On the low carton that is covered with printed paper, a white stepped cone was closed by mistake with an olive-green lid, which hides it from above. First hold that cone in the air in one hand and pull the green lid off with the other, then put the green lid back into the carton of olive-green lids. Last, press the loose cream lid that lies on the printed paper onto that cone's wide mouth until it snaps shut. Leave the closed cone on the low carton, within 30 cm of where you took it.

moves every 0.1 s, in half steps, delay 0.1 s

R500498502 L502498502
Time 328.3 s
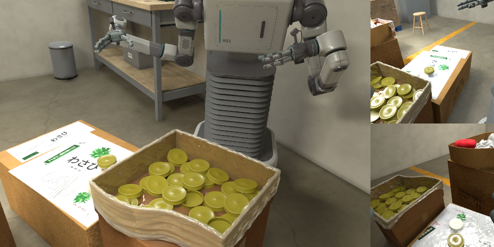C528 R422577580510523403401513493126t500425646i512574647m488574647e501603648 L572572516405529508513514598126t500575645i512426647m488426647e658615576

L500496502
L498492502503500504500
L494484503504500509500e498500500
R502496502 L493476503509498513500e499500504
L491468506512498518500e499500506
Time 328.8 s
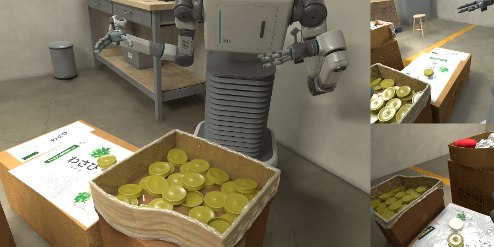C528 R422577580510523403401513493126t500425646i512574647m488574647e501603648 L571570516404525509512512599126t500575645i512426647m488426647e658615576

L489458506517498523500e496500509
L487448505522496530500e496502511
L488438502525496536500e494502513
L493434497532496541500e493502516
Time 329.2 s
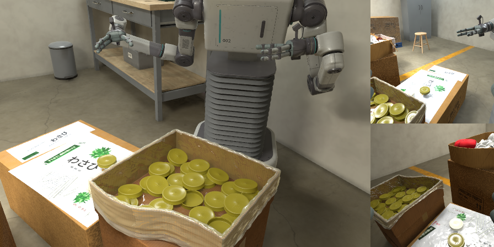C528 R422577580510523403401513493126t500425646i512574647m488574647e501603648 L568561517401507509509501600126t500575645i512426647m488426647e657615579

L499426492539496544500e491500518
L505422485545496546500e490500520
L514424477552496549500e490500522
L522430463559496554500e489500527
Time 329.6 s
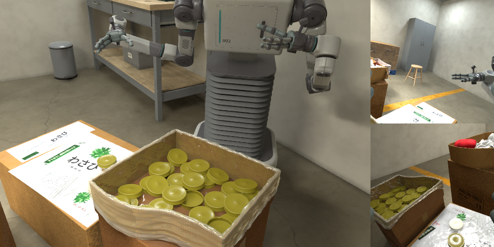C528 R422577580510523403401513493126t500425646i512574647m488574647e501603648 L568545514403474503510475596126t500575645i512426647m488426647e656615582

L531438449568498556500e487498529
L537452438574500555500e487498527
L543472425582502556500e486496531
L541498417588504555500e486498531
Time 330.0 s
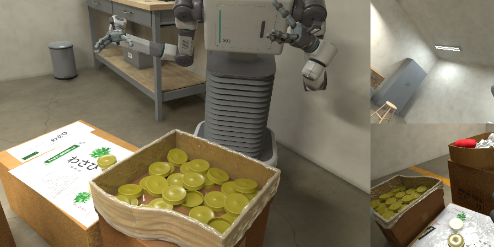C528 R422577580510523403401513493126t500425646i512574647m488574647e501603648 L575533502420443481527437573126t500575645i512426647m488426647e654614588

L538526409594506555500e484496532
L532560402603510560500e484496532
L527594395614518564500
L517622397617528569500
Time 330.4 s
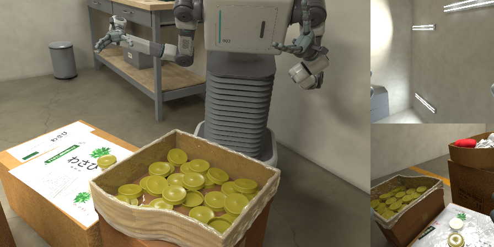C528 R422577580510523403401513493126t500425646i512574647m488574647e501603648 L583541481441442444560422518126t500575645i512426647m488426647e652614593

L514640400619534579500
L509638411612534587500
L507636417609532591500
L499630429603528590500
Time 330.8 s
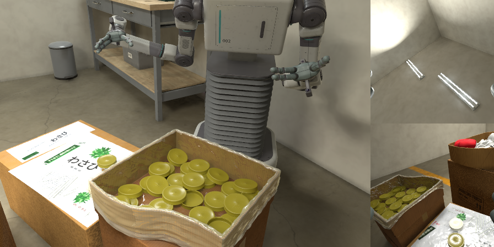C528 R422577580510523403401513493126t500425646i512574647m488574647e501603648 L585570460449470419586481453126t500575645i512426647m488426647e649615591

L491626443598524589500
L482622459598522587500
L472616471598520589500
L466606482596518588500
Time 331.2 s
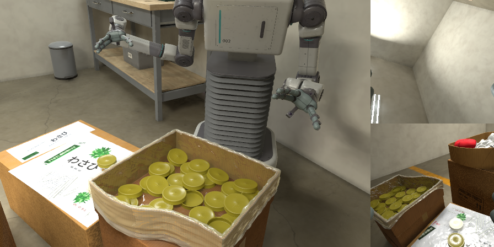C528 R422577580510523403401513493126t500425646i512574647m488574647e501603648 L582597449445496417561567457126t500575645i512426647m488426647e646617586

L458596492595516584500e484508470
L454584503593516580500
L451572509592516576500
L450558518586516569500e489508472
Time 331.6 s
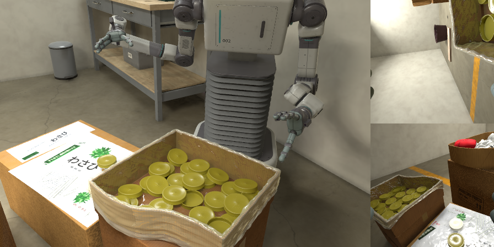C528 R422577580510523403401513493126t500425646i512574647m488574647e501603648 L572618448432513428506599513126t500575645i512426647m488426647e642619580

L449542522584514567500e490506471
L452532523581514562500e491506473
L456518525574516557500e491504473
L460510526569516550500e491504475
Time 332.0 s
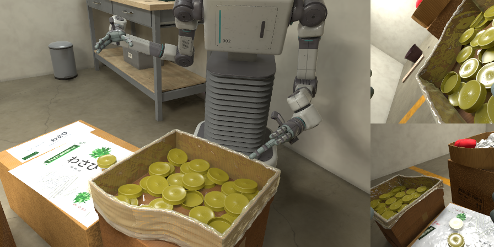C528 R422577580510523403401513493126t500425646i512574647m488574647e501603648 L561627453418517445469568566126t500575645i512426647m488426647e640620576

L462500526564516547500e492502477
L466496525558514540500e494502479
L472492522551514535500e494502481
L477488521545514532500e495502483
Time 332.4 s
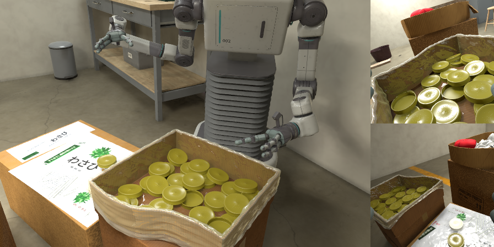C528 R422577580510523403401513493126t500425646i512574647m488574647e501603648 L553627458409510461463521591126t500575645i512426647m488426647e639620572

L483486517538512527500
L487486515533510522500
L490488512523510516500
L492490510516508511500
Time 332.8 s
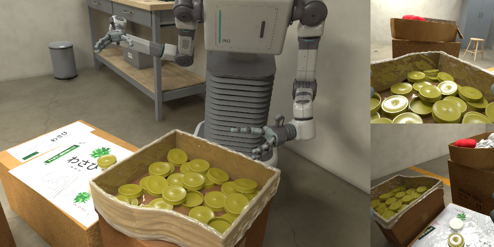C528 R422577580510523403401513493126t500425646i512574647m488574647e501603648 L549625462405502470470490595126t500575645i512426647m488426647e638621570

L497492505509504506500
L498496502505502503500
hold
hold
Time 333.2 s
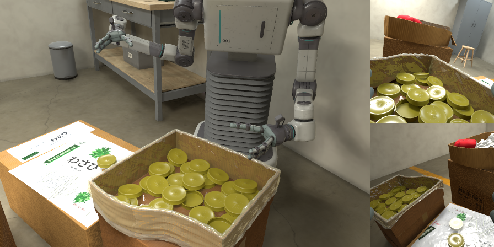C528 R422577580510523403401513493126t500425646i512574647m488574647e501603648 L548624462404500473473483595126t500575645i512426647m488426647e637621569

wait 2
L502496502
L502494502
hold
L502496502
hold
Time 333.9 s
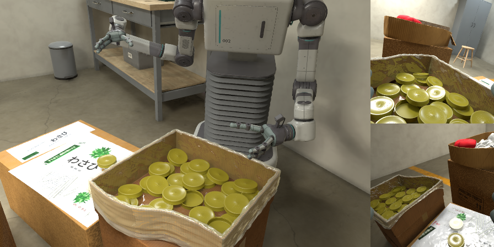C528 R422577580510523403401513493126t500425646i512574647m488574647e501603648 L549624462404500473473483595126t500575645i512426647m488426647e637621569

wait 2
R500496498
R499492492498502498500
R495490485497504494500e496496503
R494486477495504493500e494492509
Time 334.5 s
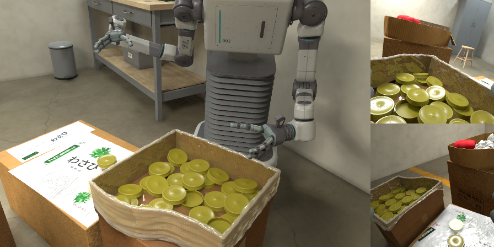C528 R421576578509521403401515494126t500425646i512574647m488574647e500603648 L549624462404500473473483595126t500575645i512426647m488426647e638620569

R490482469494506489500e490492510
R489480461491508485500e490494510
R487476456491510483500e490490510
R486474450488510480500e486488513
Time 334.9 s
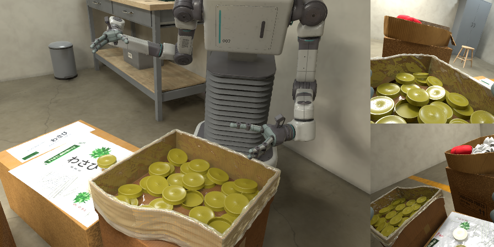C528 R418573570506516401403524498126t500425646i512574647m488574647e498601650 L549624462404500473473483595126t500575645i512426647m488426647e638621569

R486472446487512476500e484486513
R484476440486514470500e485486515
R486474436483514467500e483484516
R487478433482514461500e481482516
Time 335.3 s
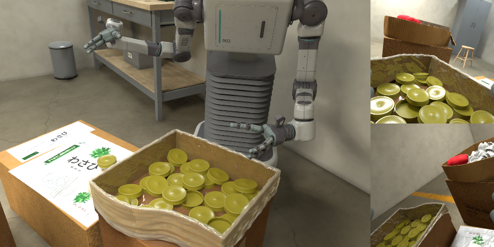C528 R415568557500505400410543502126t500425646i512574647m488574647e495597653 L549624462404500473473483595126t500575645i512426647m488426647e637620569

R487482433484516456500e481482516
R490488435483518452500e481480518
R490496439484518446500e481480518
R491506441485520442500e479476518
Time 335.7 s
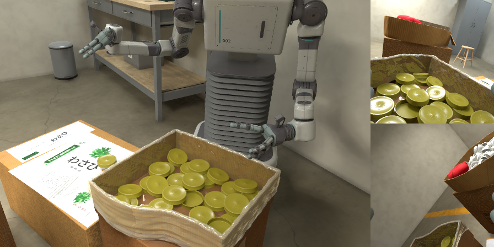C528 R412566543488495401431572505126t500425646i512574647m488574647e490593657 L549624462404500473473483595126t500575645i512426647m488426647e637621569

R492518445486522436500e477472519
R497532452487524433500e477472519
R498548458489524431500e475472517
R501564463492528428500
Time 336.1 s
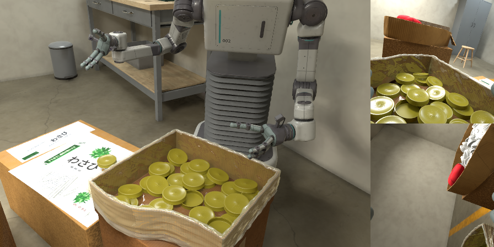C528 R410573532470496405473596504126t500425646i512574647m488574647e486587661 L549624463404500473473483595126t500575645i512426647m488426647e638621569

R507576474496530427500
R512590490500534427500
R511596504501538429500
R504596520502544435500
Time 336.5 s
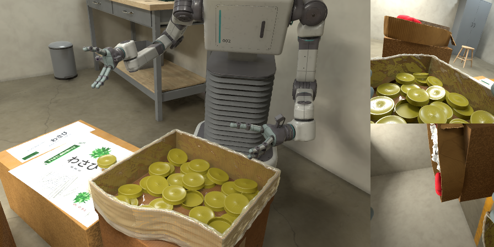C528 R411591529451515414525597502126t500425646i512574647m488574647e482582664 L549624462404500473473483595126t500575645i512426647m488426647e638620569

R490592532503550438500e476486503
R475582541499556441500e468494494
R465578539493560440500e466512480
R468584526488560435500e463532464
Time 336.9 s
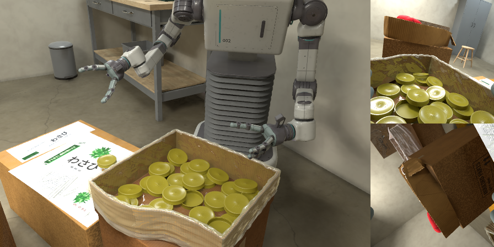C528 R406610537434539436562577483126t500425646i512574647m488574647e479582663 L549624463404500473473483595126t500575645i512426647m488426647e637620569

R483590505485558430500e454542452
R504594487486552427500e450544442
R524588475491546430500e450540438
R536578475496540438500e452534440
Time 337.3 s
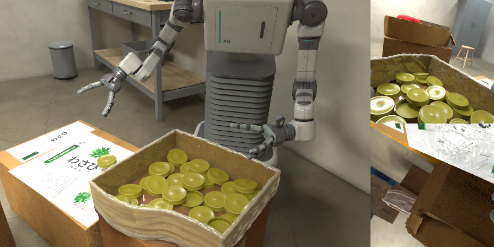C528 R406631536440566455578537449126t500425646i512574647m488574647e470590653 L548624462404500473473483595126t500575645i512426647m488426647e638620569

R540568476502534445500e455528443
R543558480505528450500e460522449
R543544482506524458500e462516452
R542536486509522462500e467514455
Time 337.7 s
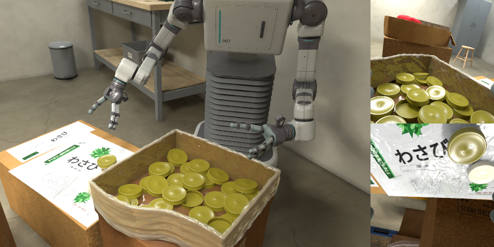C528 R415644531459585468573510433126t500425646i512574647m488574647e462595643 L548624462404500473473483595126t500575645i512426647m488426647e638621570

R539526491510518470500e472510461
R535518493509516474500e475508466
R528514497508512480500e481506473
R520508496506508487500e486504478
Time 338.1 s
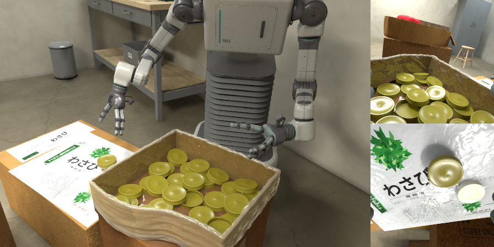C528 R422650530473594478566502425126t500425646i512574647m488574647e458596637 L549624462404500473473483595126t500575645i512426647m488426647e638621570

R514502497502506491500e491502485
hold
R502496502502500498500
hold
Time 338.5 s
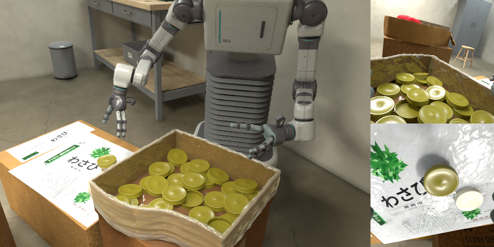C528 R424651530476595480564500423126t500425646i512574647m488574647e457596635 L549624462404500473473483595126t500575645i512426647m488426647e638620570

hold
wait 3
R502494502
hold
R502494502
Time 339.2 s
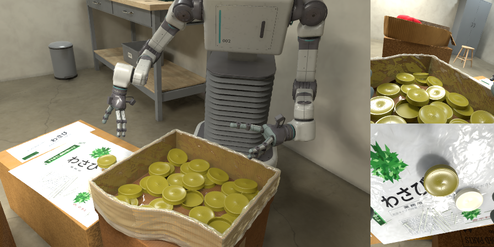C528 R424650530477595480564500424126t500425646i512574647m488574647e457596635 L549624462404500473473483595126t500575645i512426647m488426647e638620570

hold
hold
R500506498t500501500i500499500m500499500 Lt500498500i500502500m500502500
R495516497t500507500i500493500m500493500 Lt500493500i500507500m500507500
R491534494t500512500i500488500m500488500 Lt500488500i500512500m500512500
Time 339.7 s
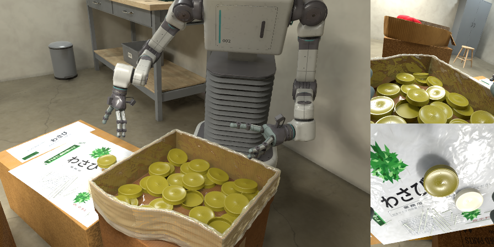C528 R423652529477595480564500423126t500428646i512571647m488571647e457597635 L549624462404500473473483595126t500572646i512429647m488429647e638620570

R488548490t500511500i500489500m500489500 L502496502t500489500i500511500m500511500
R488558488t500503501i500498501m500498501 Lt500491500i500511500m500511500
R486558488498500500500t500518502i500487502m500487502 Lt500493500i500511500m500511500
R486558488t500499499i500498499m500498499 L500496502500500502500t500495500i500511500m500511500
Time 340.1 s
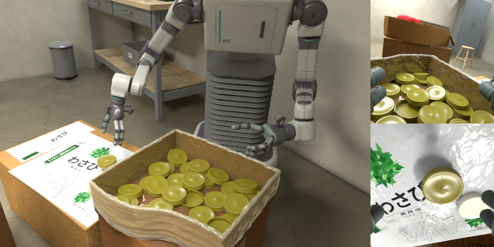C528 R420664527477595480564500423104t500440647i512560648m488560648e456599631 L549624462404500473473483595098t500559646i512444647m488444647e638620570

R488554488t500498498 Lt500495500i500511500m500511500
R490542492t500505500i500496500m500496500 L502498502t500494500i500511500m500511500
R495526495t500499499i500502499m500502499 Lt500492500i500511500m500511500
R500510498 Lt500491500i500510500m500510500
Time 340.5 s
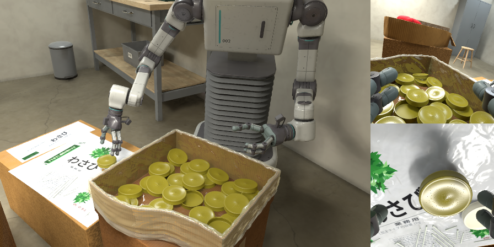C528 R418673525476595480564500423095t500444647i512556647m488556647e457601628 L549624463404500473473482595078t500552646i512457647m488457647e637620570

R500500500i500504499m500504499 Lt500491500i500505500m500505500
Lt500491500i500504500m500504500
Lt500492500
Lt500497499i500505499m500505499
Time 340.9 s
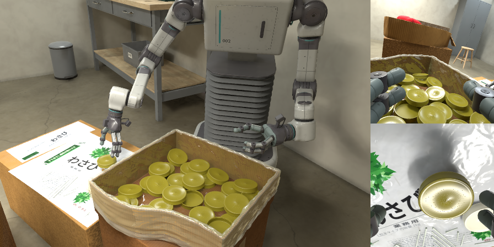C528 R418674525476595480564500423103t500439645i512559646m488559646e457601628 L549624463404500473473483595061t500541646i512463647m488463647e637620570

Rt500503500i500498500m500498500 Li500501500m500501500
R501500494504500497500 Lt500497500i500502500m500502500
R499506486507498493500i500498500m500498500 Lt500497500i500498500m500498500
R497516474512496488500 Li500499500m500499500
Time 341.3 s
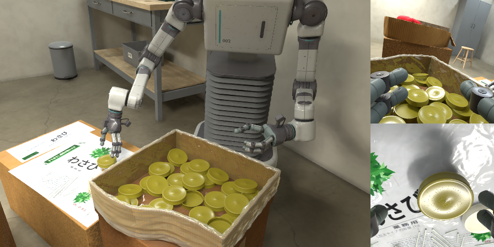C528 R418675523479596482565500424099t500442645i512558646m488558646e456601625 L549624463404500473473483595056t500538646i512465647m488465647e638620570

R496524466515494483500
R494524471513496485500
R497524482508498490500i500498500m500498500
R499520492503498495500t500506500i500492500m500492500
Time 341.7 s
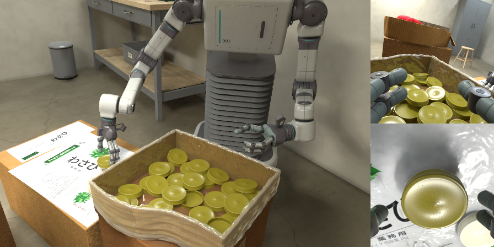C528 R417681518489599490567500426098t500442645i512557646m488557646e452603614 L549624463404500473473482595056t500537645i512465647m488465647e638620570

R500514498t500511500i500487500m500487500
Rt500510500i500487500m500487500
Rt500507500i500488500m500488500
R500496500t500496500i500499500m500499500
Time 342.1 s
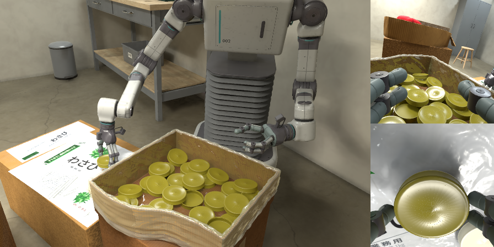C528 R417683517490599490567500426077t500450645i512545646m488545646e452603612 L549624463404500473473483595056t500537645i512465647m488465647e638620570

Rt500509501i500491500m500491500
Rt500529497i500479497m500479497
Rt500545489i500467493m500467493
Rt500544489
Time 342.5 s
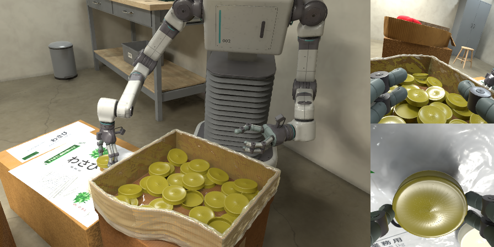C528 R417683517490599490567500426074t500452646i512543646m488543646e452603612 L549624463404500473473482595056t500537645i512465647m488465647e638620570

Rt500547486i500462491m500462491
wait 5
R502488500
R501474496
R500454490500498500500
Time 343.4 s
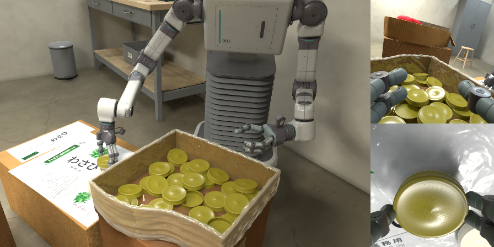C528 R417682517490599490567500426073t500452645i512543646m488543646e451603612 L549624463404500473473482595056t500537645i512465647m488465647e638620570

R503438483500492500500e488494492
R509420470500482500500
R516412456500470500500
R524408443500456500500
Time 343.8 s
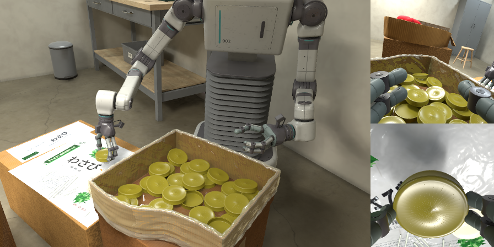C528 R418669512491599489574500432073t500452645i512543646m488543646e447600610 L549624463404500473473482595056t500537645i512465647m488465647e638621570

R530408435500444500500
R533408429500440500500
R535408428500438500500
R539406425500436500500 L498496500
